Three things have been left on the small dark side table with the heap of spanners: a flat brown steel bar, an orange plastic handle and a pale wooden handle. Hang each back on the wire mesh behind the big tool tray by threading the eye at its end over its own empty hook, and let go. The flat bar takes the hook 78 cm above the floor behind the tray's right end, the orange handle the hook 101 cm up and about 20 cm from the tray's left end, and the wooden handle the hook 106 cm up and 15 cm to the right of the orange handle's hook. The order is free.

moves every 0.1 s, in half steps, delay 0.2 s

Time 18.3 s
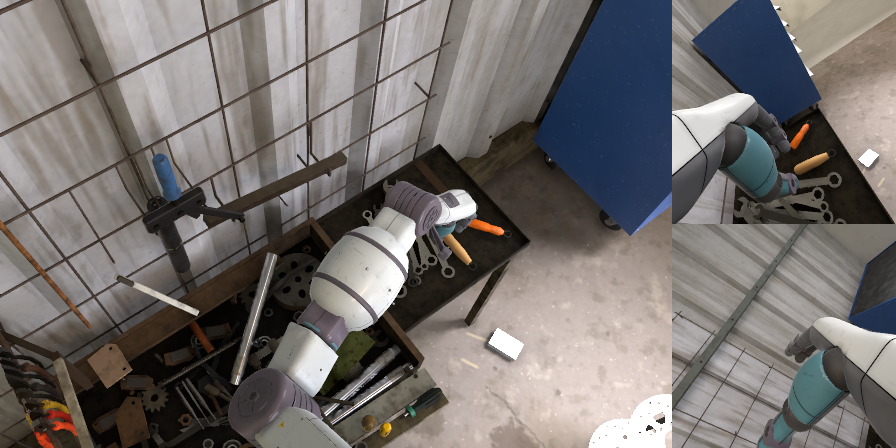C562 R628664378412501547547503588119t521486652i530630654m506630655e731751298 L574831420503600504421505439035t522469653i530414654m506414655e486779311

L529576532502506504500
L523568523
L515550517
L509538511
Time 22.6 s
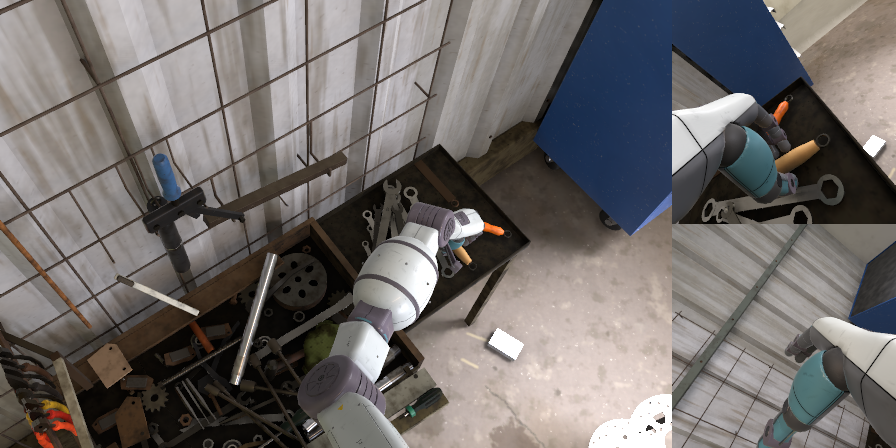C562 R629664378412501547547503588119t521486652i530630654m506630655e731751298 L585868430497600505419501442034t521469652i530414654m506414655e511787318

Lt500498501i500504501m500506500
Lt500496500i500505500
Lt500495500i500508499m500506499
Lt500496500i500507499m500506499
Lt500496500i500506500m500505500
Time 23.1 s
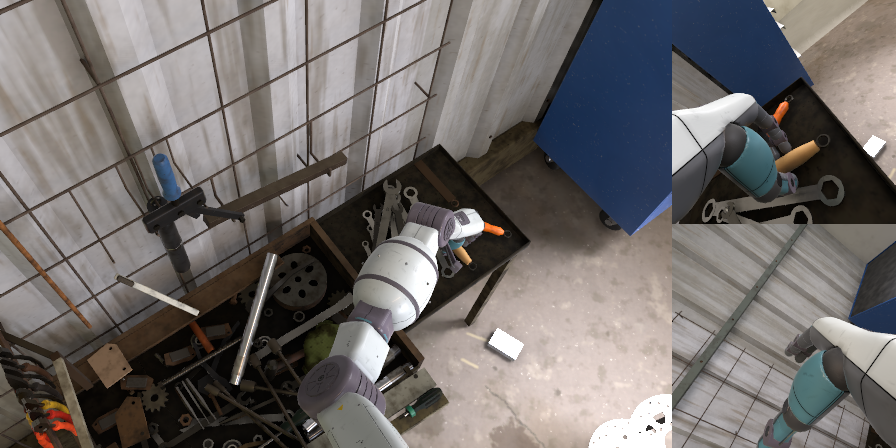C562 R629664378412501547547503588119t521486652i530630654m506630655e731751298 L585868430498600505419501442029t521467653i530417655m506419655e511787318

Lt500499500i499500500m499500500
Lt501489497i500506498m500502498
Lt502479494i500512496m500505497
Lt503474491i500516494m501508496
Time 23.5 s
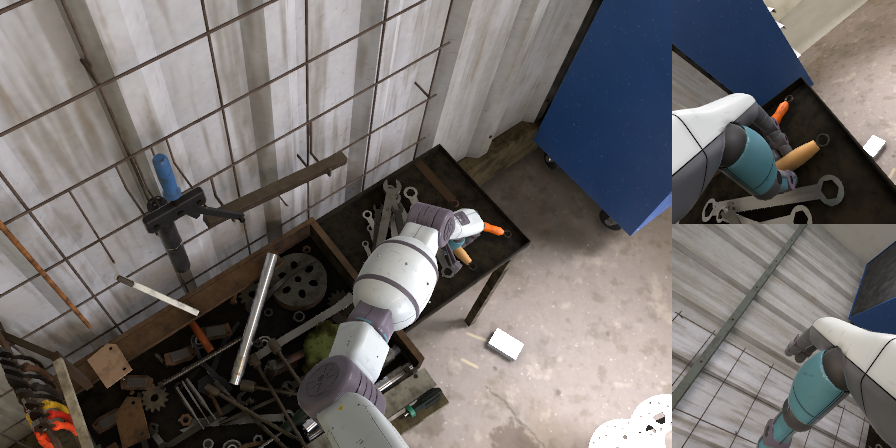C562 R629664378412501547547503588119t521486652i530630654m506630655e731751298 L585868430498600505419501442022t521465654i530423655m506423655e511787318

Lm500508497
Lt503475492i499517494m500509497
hold
hold
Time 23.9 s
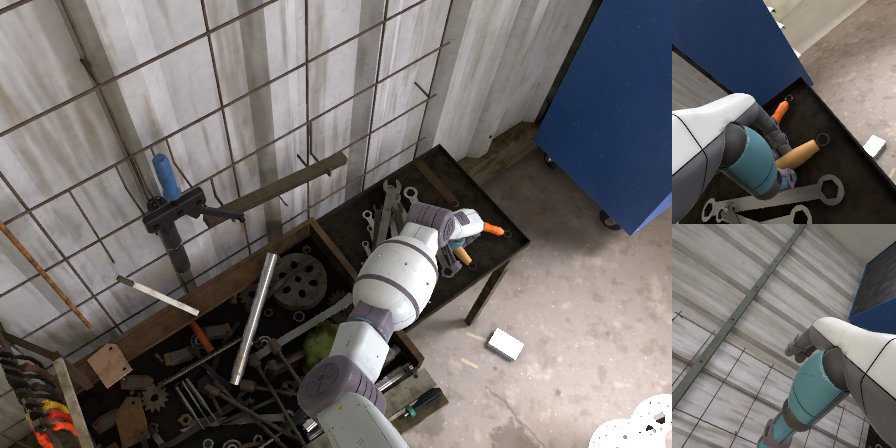C562 R629664378412501547547503588119t521486652i530630654m506630655e731751298 L585868430498600505419501442018t521462653i530423654m506423654e511787318

L499496502
L498478499
L493452495
L487424491501498498500
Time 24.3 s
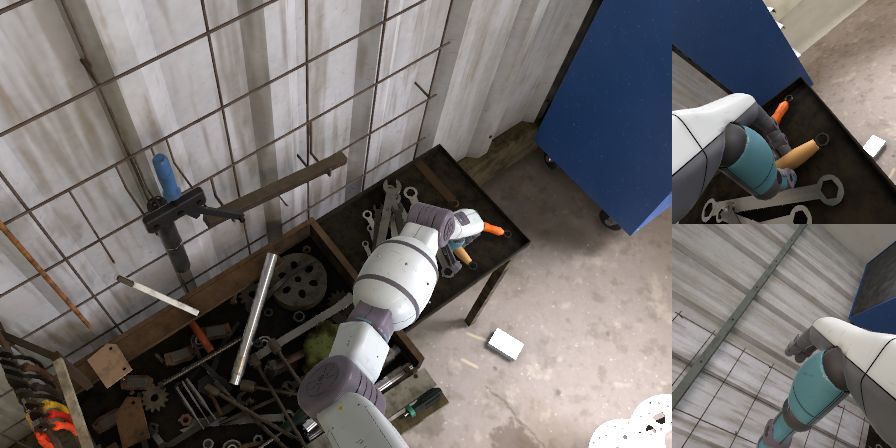C562 R629664378412501547547503588119t521486652i530630654m506630655e731751298 L585868430497600505419501442018t521462653i529424654m506424654e511787318

L476408489501494496500
L460406477505486489500
L441416469509478484500
L430432461509472480500
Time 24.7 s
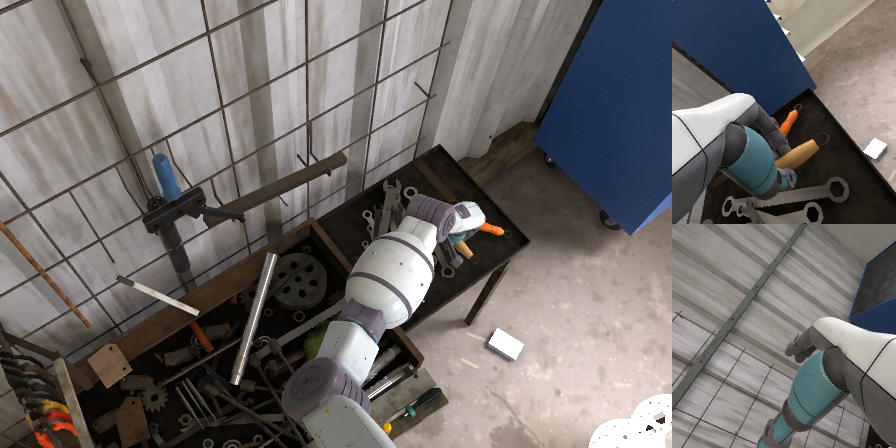C562 R629664378412501547547503588119t521486652i530630654m506630655e731751298 L582855428498600506420502441018t521462653i529424654m506424654e503785316

L428436463511470476500
L428442463513468477500
L428444463513468477500t502475491
L431444462513470477500
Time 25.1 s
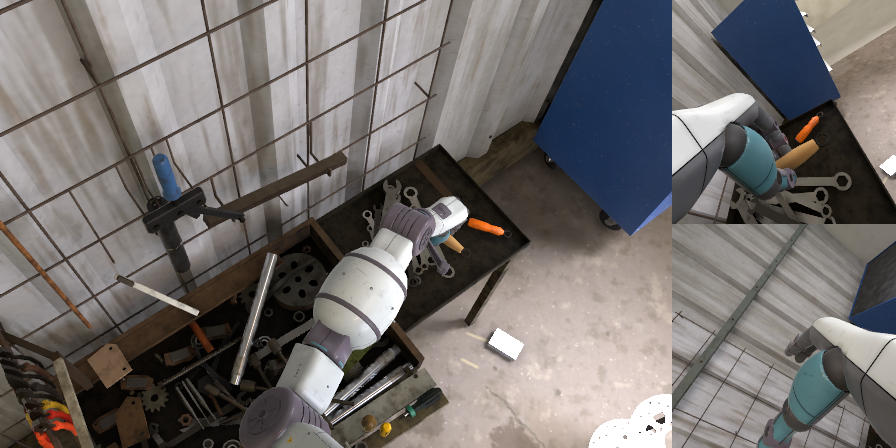C562 R629664378412501547547503588119t521486652i530630654m506630655e731751298 L570839422509599513433516428018t521462653i529424654m506424654e486786302

L430444461513470477500
L430444461512468479500
L430444461512468479500
L431448462512468479500
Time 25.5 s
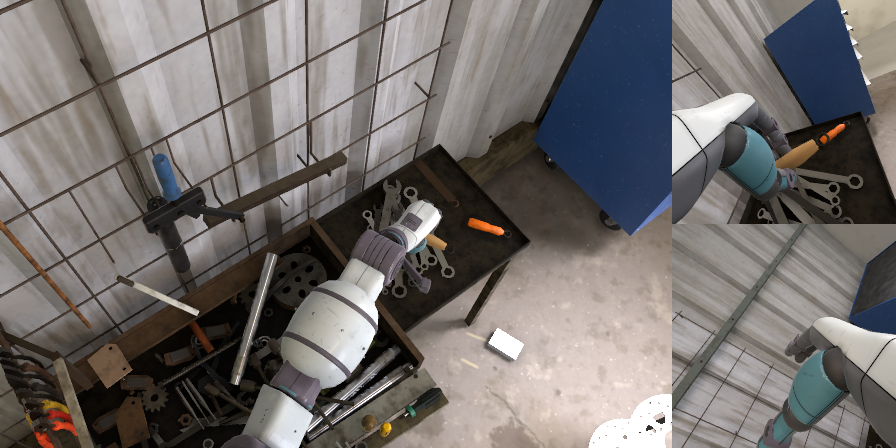C562 R628664378412501547547503588119t521486652i530630654m506630655e731751298 L555826414522594527456534417018t521462653i529424654m506424654e473789278

L432452461513470477500
L431456459513468477500
L430458461513468477500
L431460462512468479500
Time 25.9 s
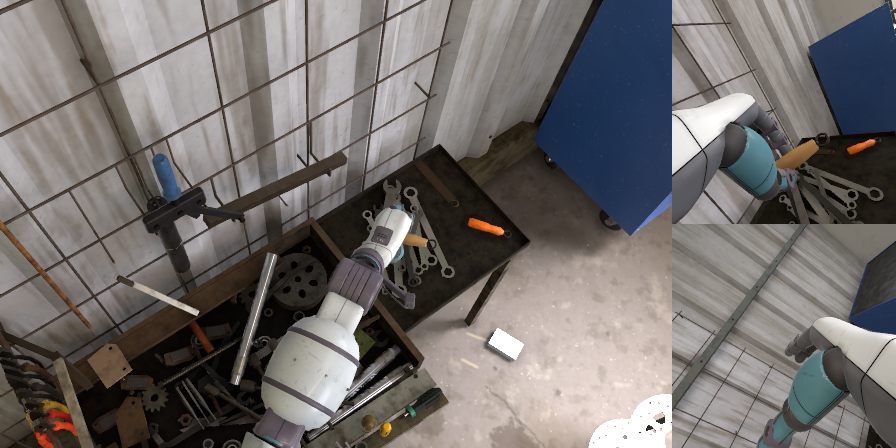C562 R629664378412501547547503588119t521486652i530630654m506630655e731751298 L541815407529587539481546413018t521462653i529424654m506424654e473794258

L431462462514468480500
L432464461514468480500
L432466461512468479500
L431466462512468479500
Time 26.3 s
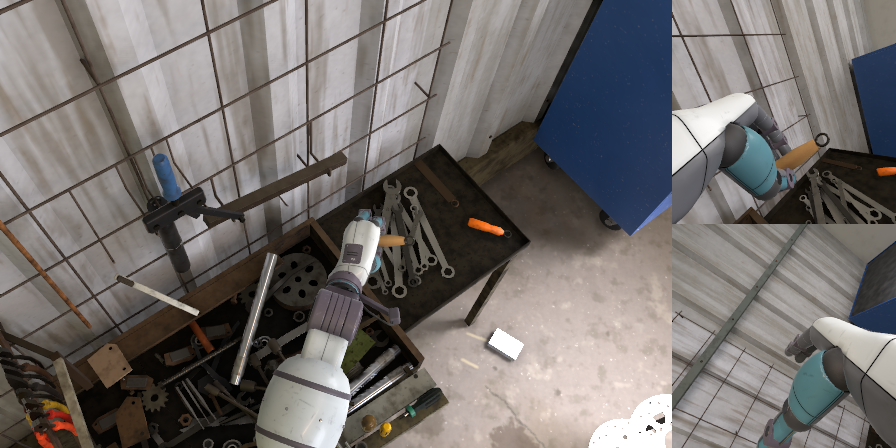C562 R628664378412501547547503588119t521486652i530630654m506630655e731751298 L527806401531579553507554416018t521462653i529424654m506424654e483802240

L431468462512466479500
L432468461512466479500
L434468462513466477500
L434470462515468479500
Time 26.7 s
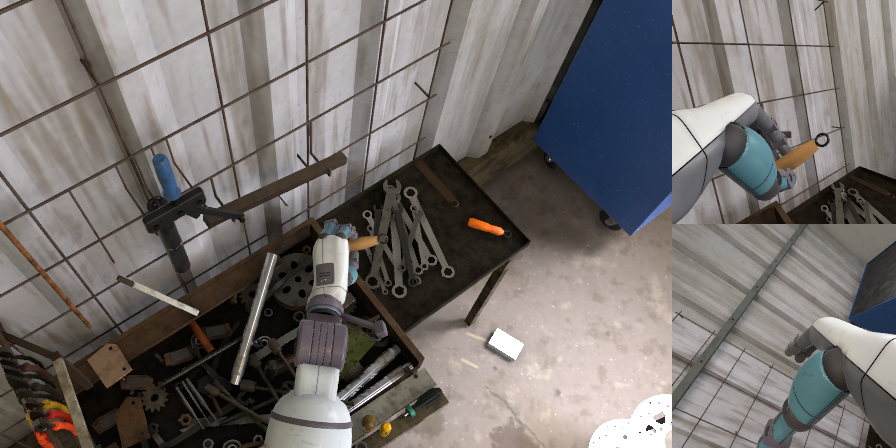C562 R628664378412501547547503588119t521486652i530630654m506630655e731751298 L513798394529570566533557425018t521462653i529424654m506424654e500810228

L433472463514468480500t501475492e589522474
L433474463512466479500e587520483
L433476463512466479500e600522496
L436480463512466479500
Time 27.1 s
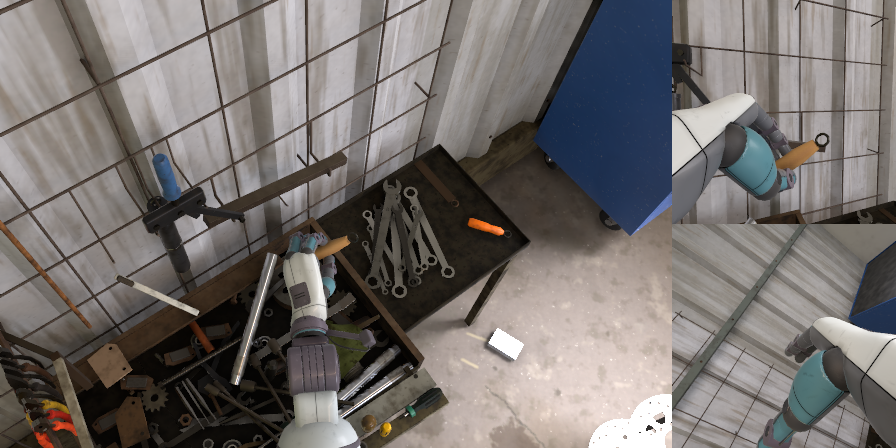C562 R629664378412501547547503588119t521486652i530630654m506630655e731751298 L501791387525560576553557437018t521462653i529424654m506424654e513813223

L436482463512468479500
L436484463513468477500e603514523
L435486465513466477500e582508522
L435488465512466479500e566506521
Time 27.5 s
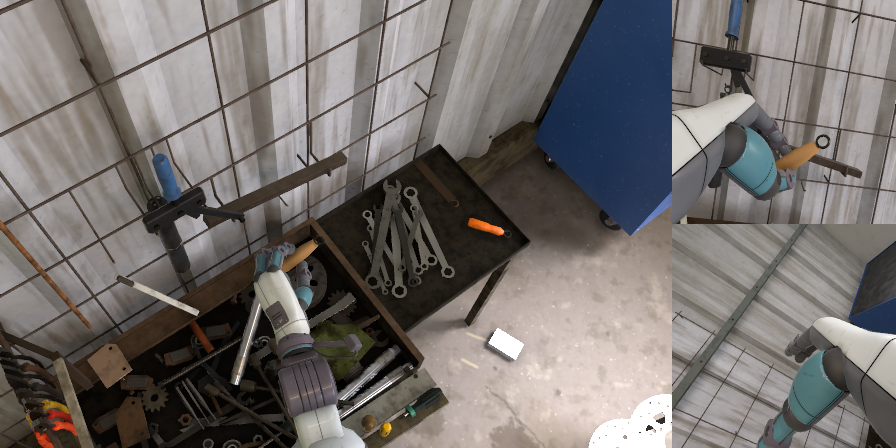C562 R629664378412501547547503588119t521486652i530630654m506630655e731751298 L486785380514550586575551458018t520463653i529424654m505424654e536818224

L436486466512466479500e552504524
L436486466512468479500e547504527
L436484466512468479500e542502531
L435486467512468479500e531502533
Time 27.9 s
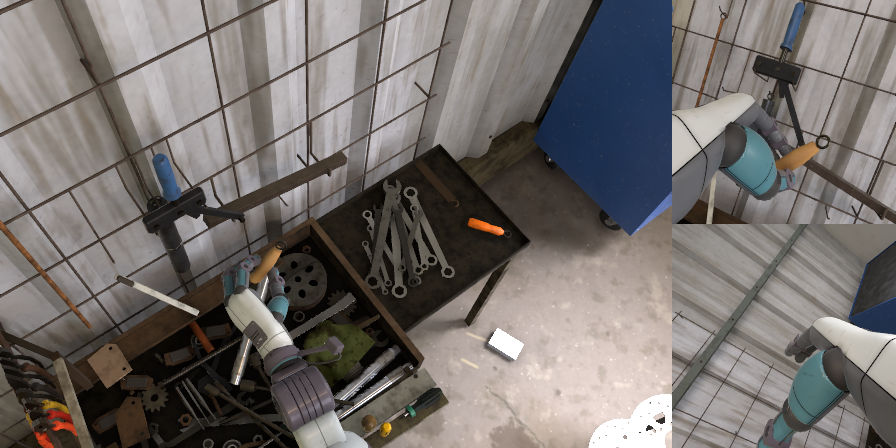C562 R628664378412501547547503588119t521486652i530630654m506630655e731751298 L474782374503542591588542478018t520463653i529424654m505424654e544818226

L431488469510468478500e513504534
L425488485510474482500e476504532
L418488502506480487500e439502528
L421492516502488494500e426500527
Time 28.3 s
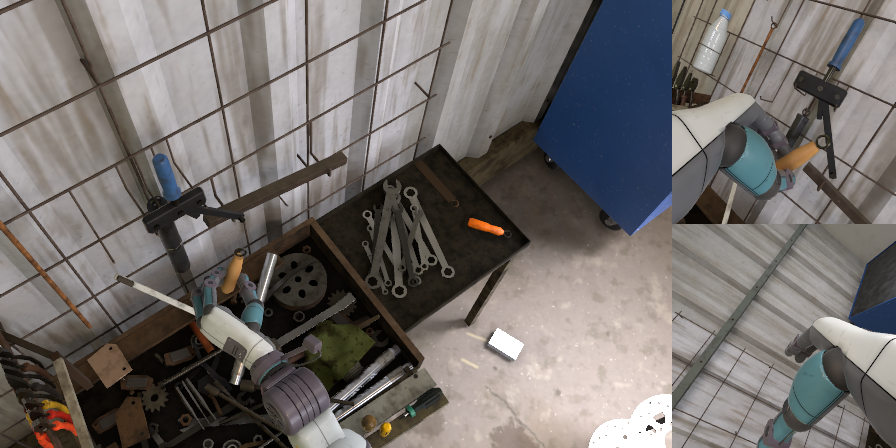C562 R629664378412501547547503588119t521486652i530630654m506630655e731751298 L458778367488534593596527502018t520463653i529425654m505424654e547819233

L431494523e435498528
L448496520e451498525
L463496515e468498519
L480498508e483500510
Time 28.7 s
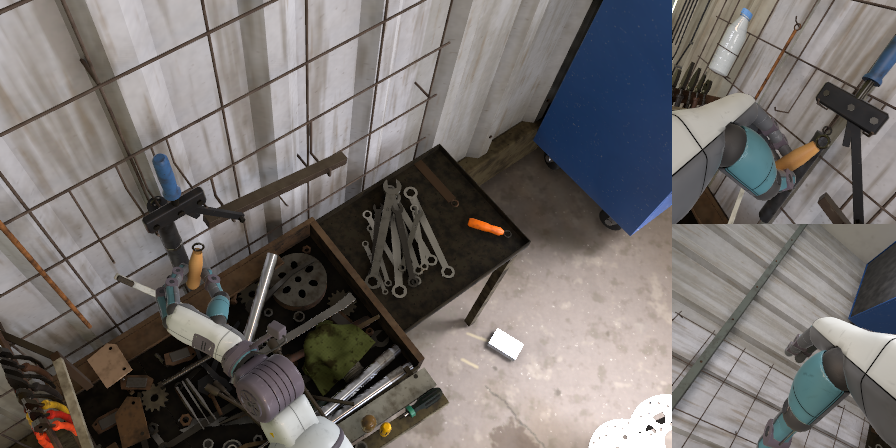C562 R628664378412501547547503588119t521486652i530630654m506630655e731751298 L445776370483533593597523509018t520463653i529425654m505424654e535819237

Le495500504
hold
hold
Lt503474491i500515495
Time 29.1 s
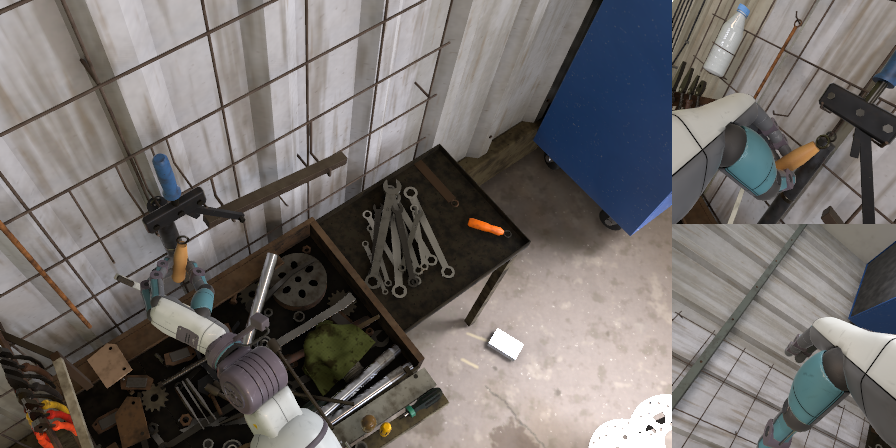C562 R628664378412501547547503588119t521486652i530630654m506630655e731751298 L439776372483533593597524509018t520463653i529425654m505424654e530819239

L497496508
L492490522498498496500
L489486534496498495500e466496535
L488484538495500497500e444492525
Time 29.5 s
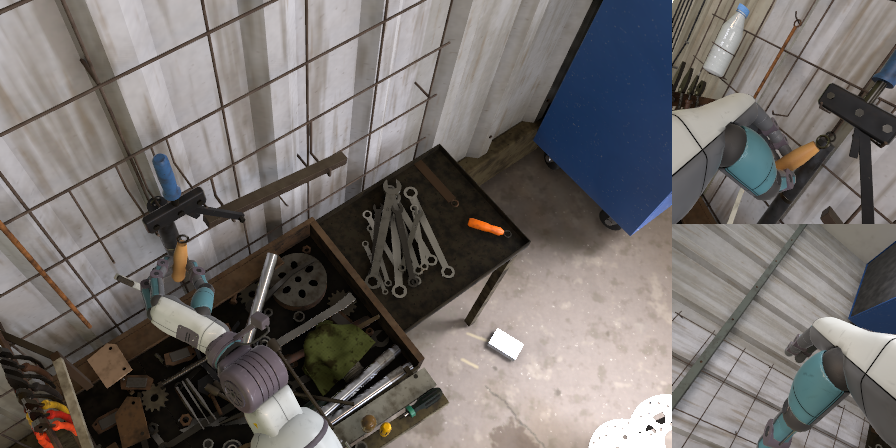C562 R629664378412501547547503588119t521486652i530630654m506630655e731751298 L439775373483534593597523510018t520463653i529424654m505424654e530819242

L488484531495500497500e437490510
L495482518e449490504
L502480508e461490497
L507482505e468492493
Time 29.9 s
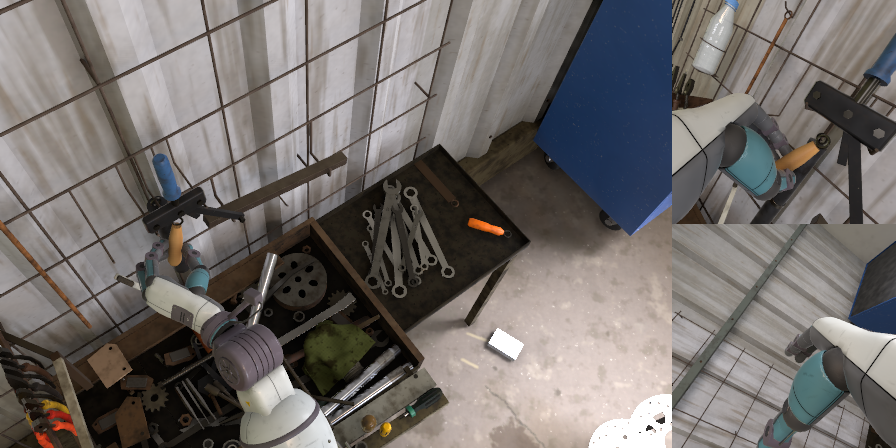C562 R628664378412501547547503588119t521486652i530630654m506630655e731751298 L437773379483536592597521509018t520463653i529424654m505424654e522817245

L507482505e476494496
L507488505e487496501
L507490505
L508492506
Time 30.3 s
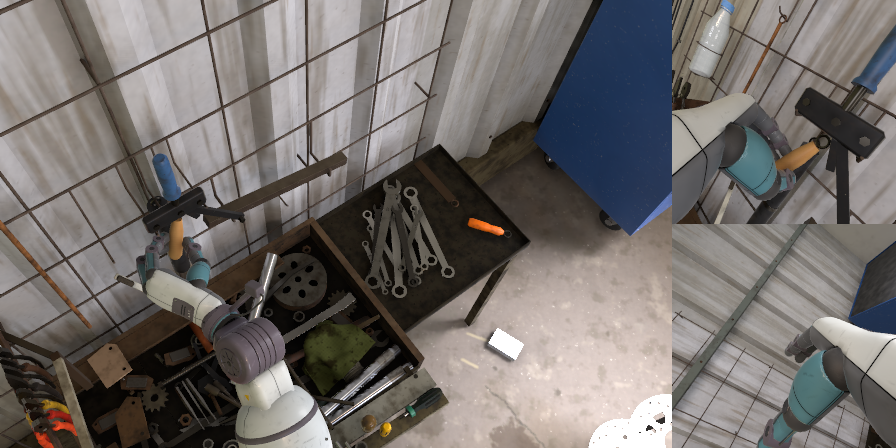C562 R628664378412501547547503588119t521486652i530630654m506630655e731751298 L438769381483536592597521510018t520463653i529424654m505424654e515816245

L508494506
L507496507
L505498506
L504500508
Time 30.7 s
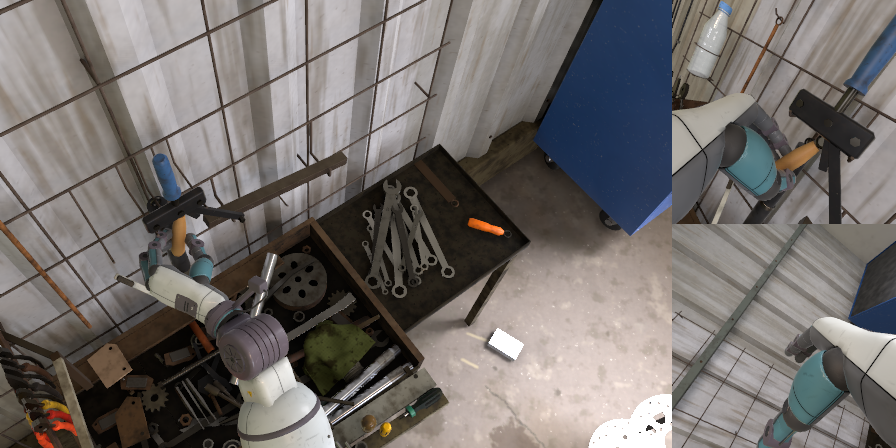C562 R629664378412501547547503588119t521486652i530630654m506630655e731751298 L440768382483537592597521509018t520463653i529424654m505424654e515816246

L503502509
L500504510
L499506509
L495506507
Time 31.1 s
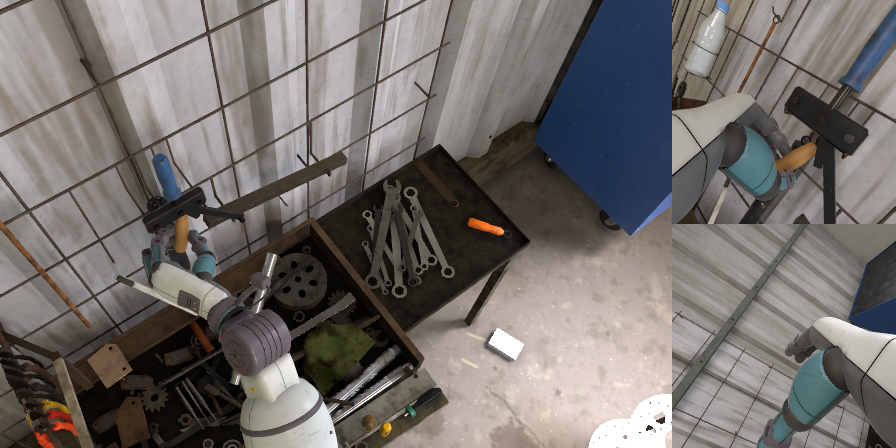C562 R629664378412501547547503588119t521486652i530630654m506630655e731751298 L441768383483537592597520509018t520463653i529424654m505424654e516816248

L494504508
L493504510498498499500t504474492
L496502509499496497500e495498511
L498502506499496497500e488498506
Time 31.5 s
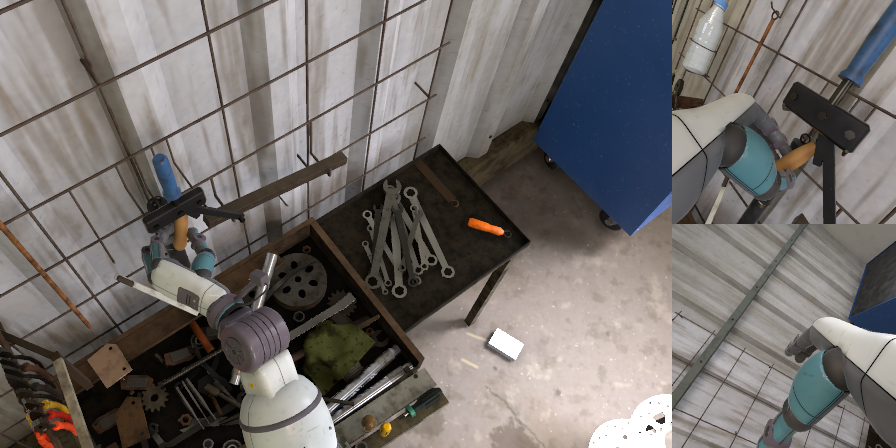C562 R628664378412501547547503588119t521486652i530630654m506630655e731751298 L440769385483537591597520510018t520463653i529424654m505424654e516816250

L499500504499496497500e484496501
L501502503499496494500e483496503
L502500504499494494500e490496508
L502502504499494494500
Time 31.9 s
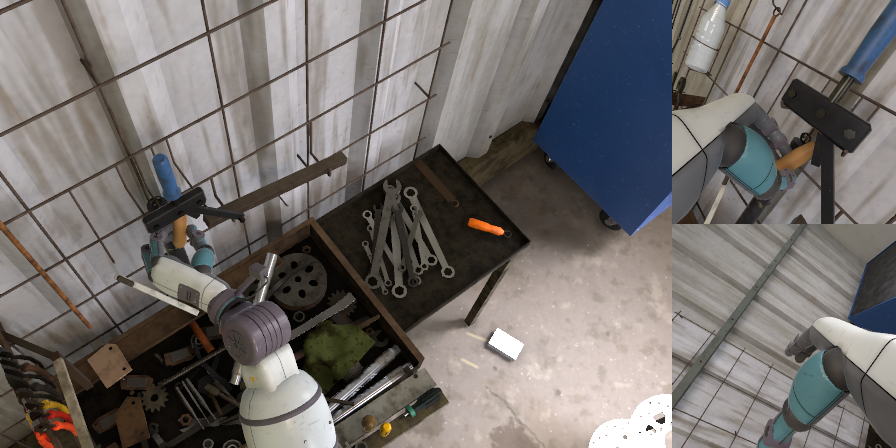C562 R628664378412501547547503588119t521486652i530630654m506630655e731751298 L439769386482537591598518512018t521463653i529424654m505424654e514816250

L501498506498494496500
L502500504498496496500
L502502504499496494500
L501502503499494494500
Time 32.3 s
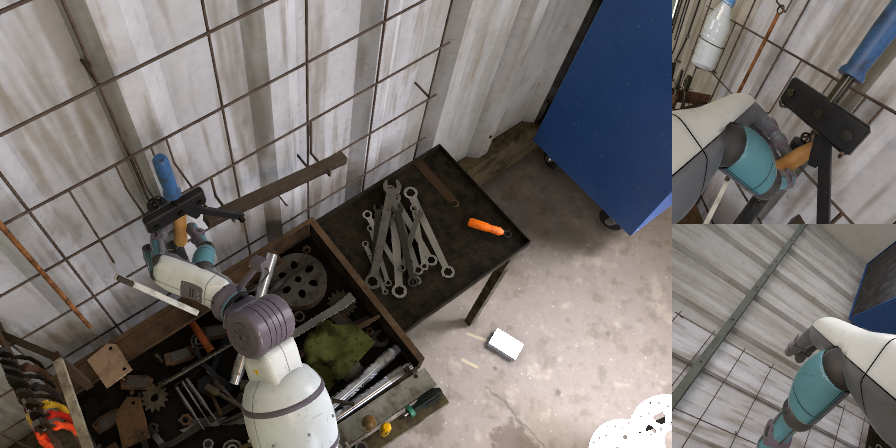C562 R629664378412501547547503588119t521486652i530630654m506630655e731751298 L439769387479539590598515516018t521463653i529424654m505424654e514815253

L501500503499494494500
L502500504499494497500
L502500504499494497500e505500513
L502500504499496494500e493496507
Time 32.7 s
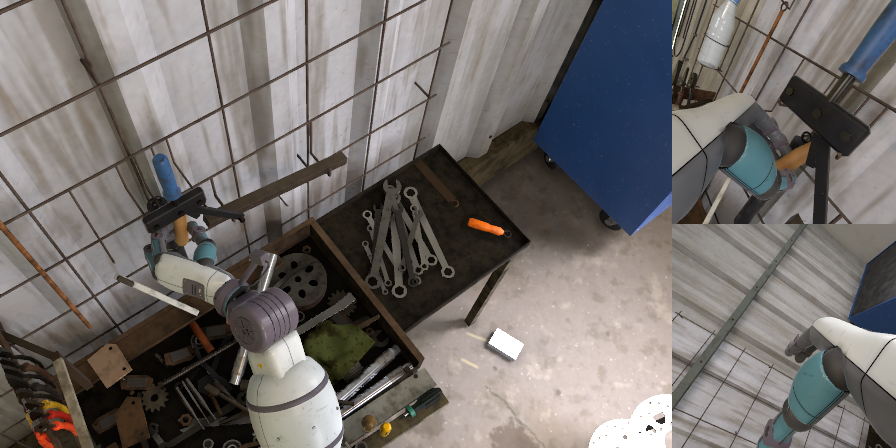C562 R629664378412501547547503588119t521486652i530630654m506630655e731751298 L440770388477540589597511520018t521463653i529424654m506424654e517816257

L501498503499496497500e486496503
Le492498502
hold
hold
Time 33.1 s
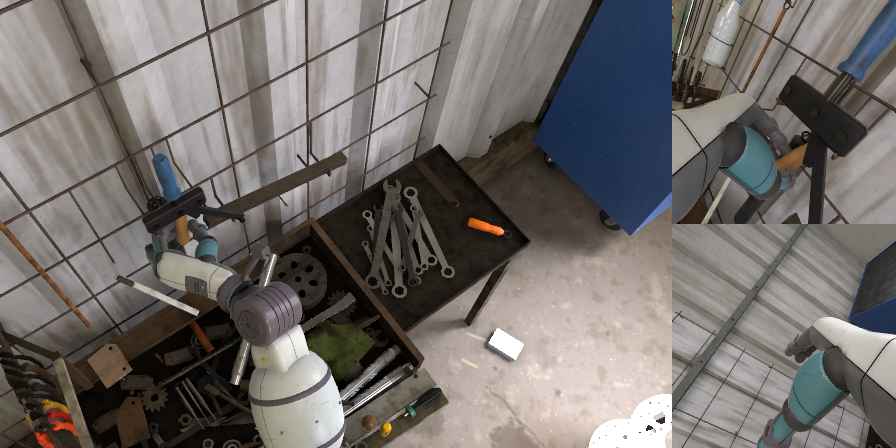C562 R628664378412501547547503588119t521486652i530630654m506630655e731751298 L440770388475541588597510523018t521463653i529424654m505424654e516815258

hold
Lt503480494i500512496m501507498
Lt501493498i500504499m500502499
Lt500501500i500499500m499500500
Lm500499500
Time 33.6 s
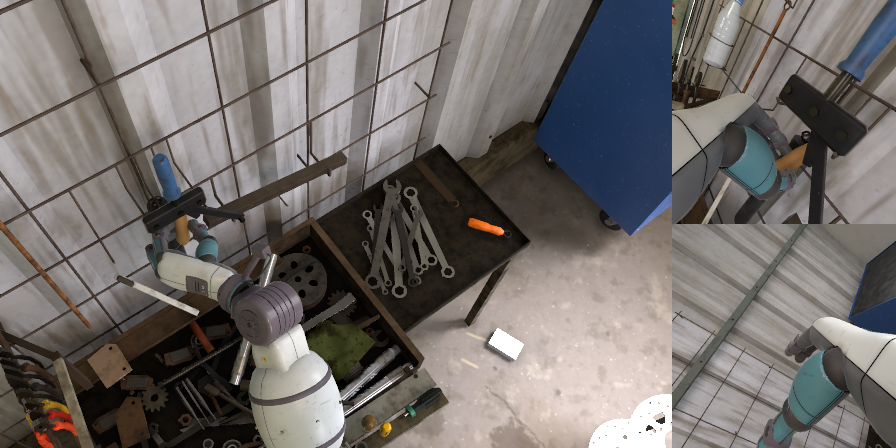C562 R629664378412501547547503588119t521486652i530630654m506630655e731751298 L440770388475541588597510523019t521463653i530424654m506424654e515815258

Li500499500
Lt500500499m500499500
Lt500502500i500497500m500497500
Lt500506500i500493500m500492500
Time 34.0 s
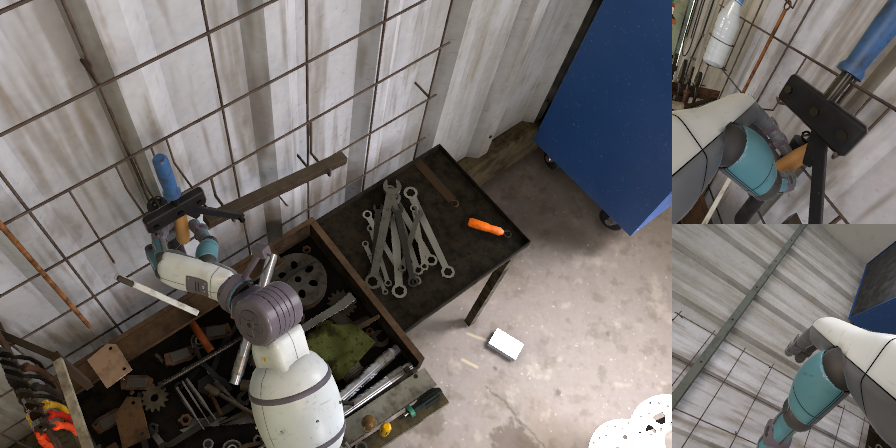C562 R629664378412501547547503588119t521486652i530630654m506630655e731751298 L440770388475541588597510523022t521465653i530422654m506422654e515815258

Lt501506500i500492500m500492500
hold
hold
hold
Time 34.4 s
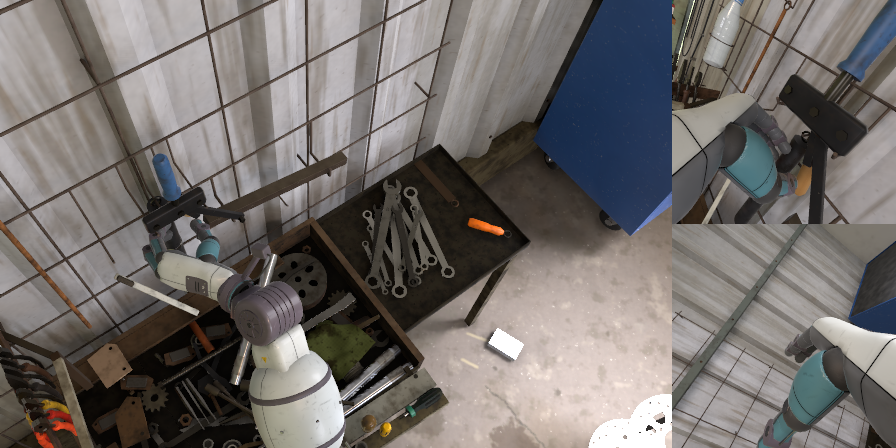C562 R629664378412501547547503588119t521486652i530630654m506630655e731751298 L440770388475541588597510523035t521470653i530415654m505414654e515815258

hold
hold
hold
hold
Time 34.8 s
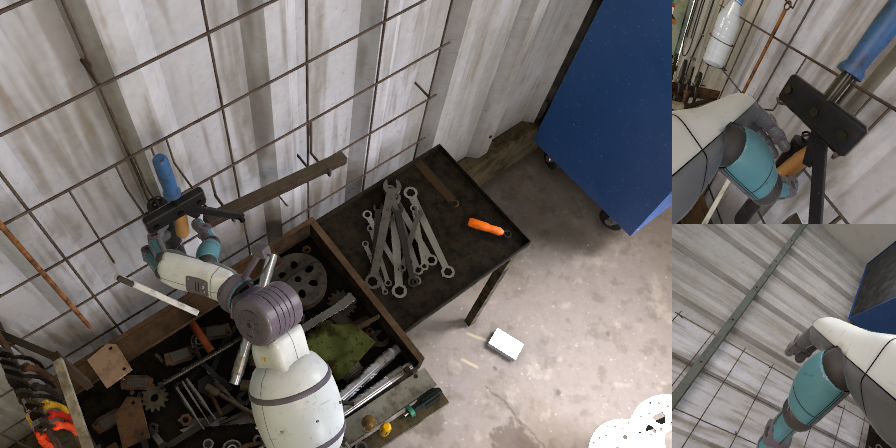C562 R629664378412501547547503588119t521486652i530630654m506630655e731751298 L440770388475541588597510523037t521471653i530413654m505413654e515815258

L501500498
L507502486
L518502471e490500459
L530502457e477498435
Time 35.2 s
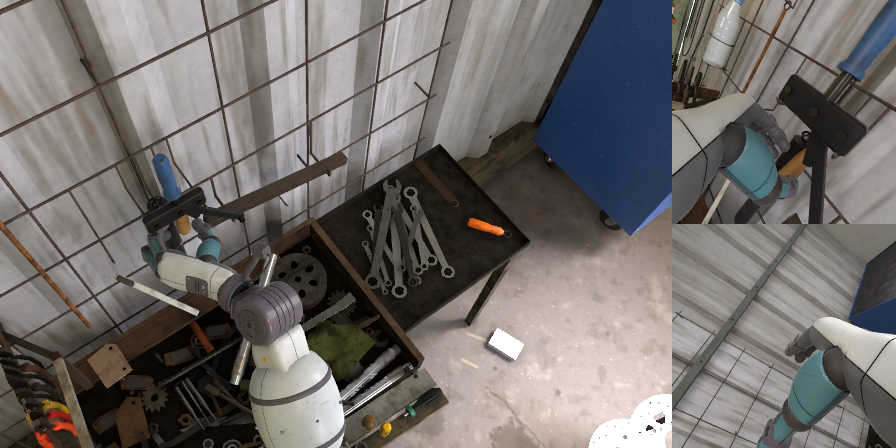C562 R629664378412501547547503588119t521486652i530630654m506630655e731751298 L440770388475541588597510523037t521471653i530413654m505413654e516815258

L535500449e489500434
L539502447e500502437
L540500450e484496431
L536500459e480492440
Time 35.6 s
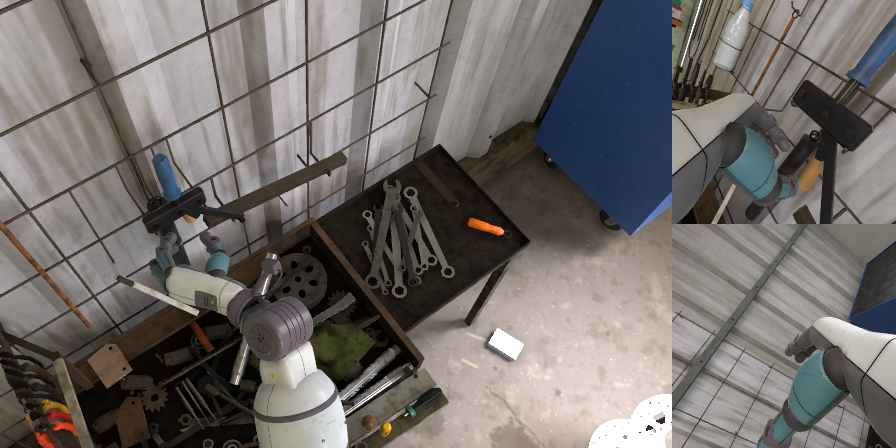C562 R628664378412501547547503588119t521486652i530630654m506630655e731751298 L445770380475541588597510523037t521471653i530413654m505413654e514815248

L526500469
L513500485
hold
L500500500
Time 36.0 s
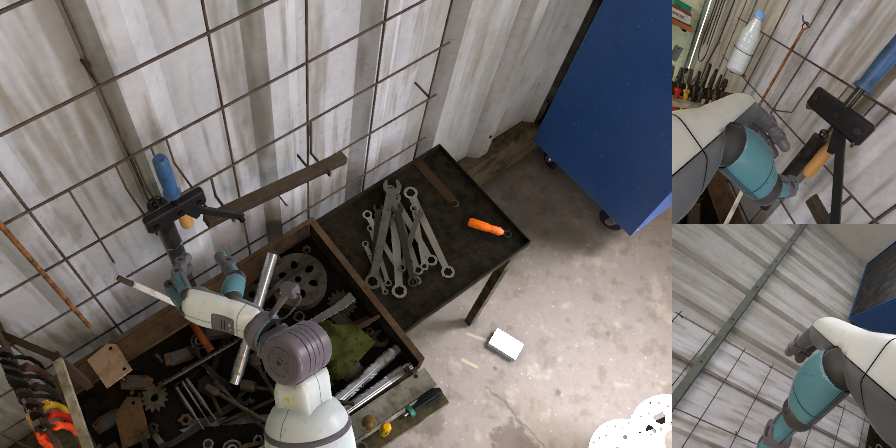C562 R628664378412501547547503588119t521486652i530630654m506630655e731751298 L452770371475541588597510523037t521471653i530413654m505413654e513815236

hold
hold
hold
hold
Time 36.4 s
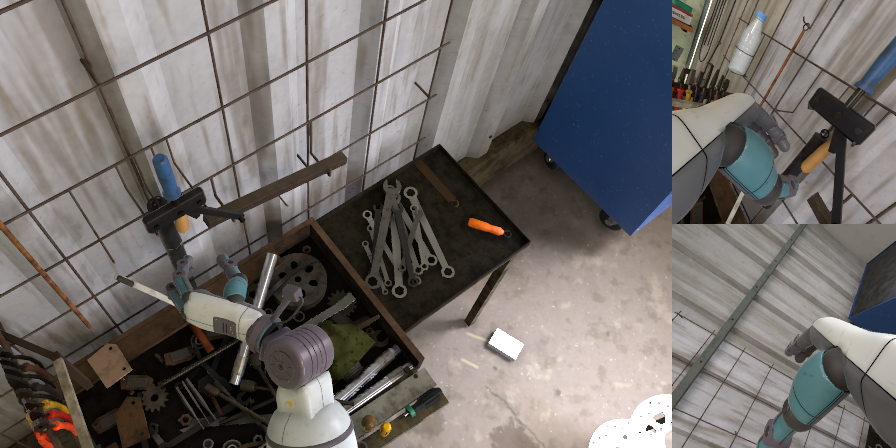C562 R628664378412501547547503588119t521486652i530630654m506630655e731751298 L452770371475541588597510523037t521471653i530413654m505413654e513815236

hold
hold
hold
hold
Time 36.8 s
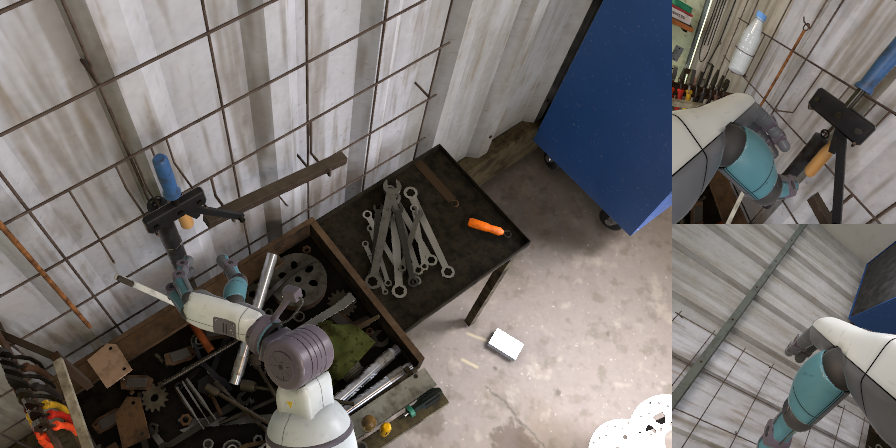C562 R629664378412501547547503588119t521486652i530630654m506630655e731751298 L452770371475541588597510523037t521471653i530413654m505413654e513815236

Lt500502501i500496501m500502499
Lt500513503i498484503m501515489
Lt500525502i495470501m502526470
Lt501530499i494469498m502528450
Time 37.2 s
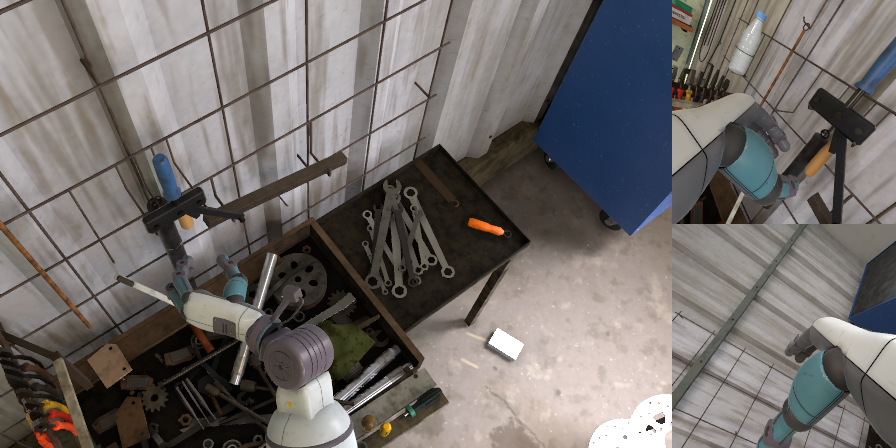C562 R629664378412501547547503588119t521486652i530630654m506630655e731751298 L452770371475541588597510523040t521473654i530410655m506415653e513815236

Lt500528497i494475496m503514455
Lt500519497m501504479
Lm500501493
Lm500500495
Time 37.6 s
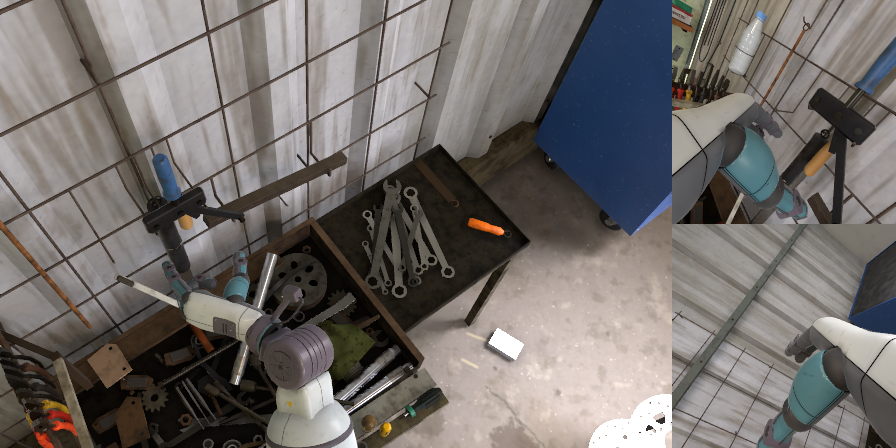C562 R629664378412501547547503588119t521486652i530630654m506630655e731751298 L452770371475541588597510523079t521508653i522372654m508446599e513815236

Lt500498501i500501501
L508502503496504502500t500495501i500504501
L519504508493508507500t500491501i500508501
L533508513486514513500t500489501i500509501
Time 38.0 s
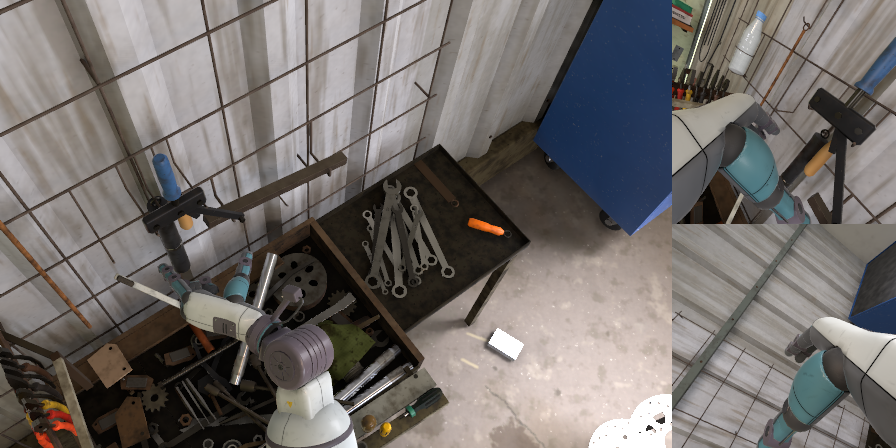C562 R629664378412501547547503588119t521486652i530630654m506630655e731751298 L452770371475541588597510522083t521513652i522373653m509445593e512815236

L542510517483518517500t500489500i500510500
L550510520480522522500t500493500i500510500e455482474
L553512522479522524500i500510500e448480476
L554514520479524524500t500498498i500510500
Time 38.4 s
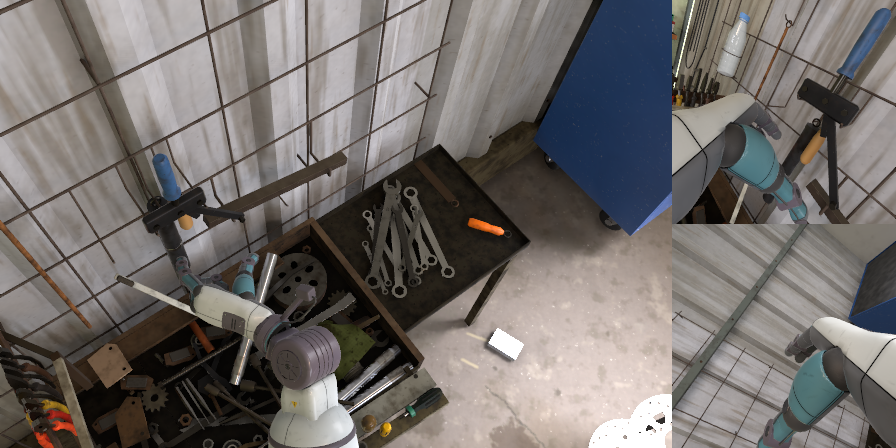C562 R629664378412501547547503588119t521486652i530630654m506630655e731751298 L459772373480547586597521511062t521498656i522386655m509445593e507813232

L556514521477524523500t500495500i500510500
L556512521477524523500t500492500i500510500
L555512523477524523500t500490500i500510500e442474499
L555514523478524521500t500489500i500510500e438470501
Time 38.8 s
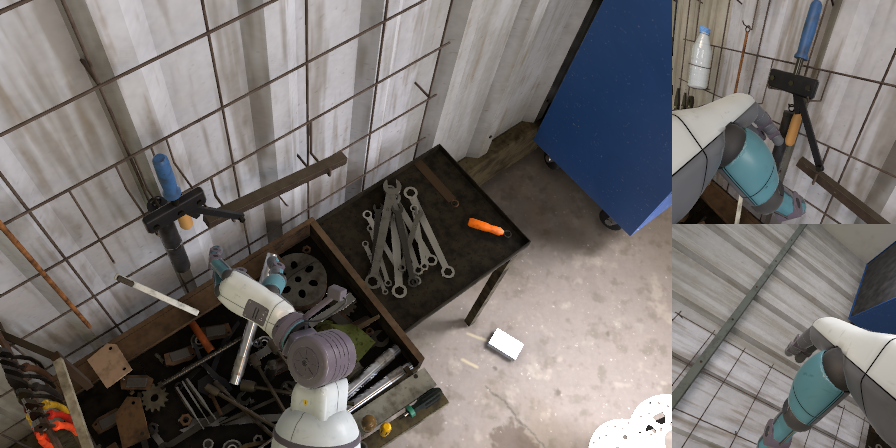C562 R628664378412501547547503588119t521486652i530630654m506630655e731751298 L469775377483556581593536494054t521495653i522397655m509445593e499810230

L555512523478524521500t500489500i501511500e438470508
L557512523479524524500t500489500i500505500e444472515
L557512523479526524500t500490500i500505500
L557512523477524523500t500490500i500504500
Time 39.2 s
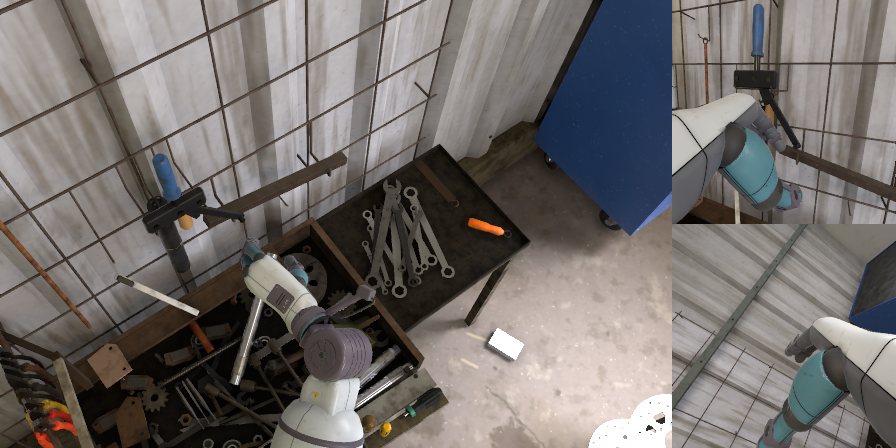C562 R628664378412501547547503588119t521486652i530630654m506630655e731751298 L481778381486565574584548474034t521483653i522410655m509446593e488804231

L556514524477524523500t500501500i500502500
L559516526477524523500t501494499i502510498m500500498e450470544
L561518528477524523500t500499500i500501500m500500501e451468549
L564518530478524521500t500496500m500500501e460472555
